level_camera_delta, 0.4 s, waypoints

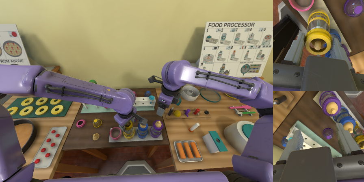R 131 389 247, 0 100 0, -53 0 -85, 70. L -47 474 198, 0 100 -1, 67 1 74, 54. Base. Camera 641, 0 74 68, 100 0 0

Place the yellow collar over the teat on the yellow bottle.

R500500500 L500520500500500500496 B500500500
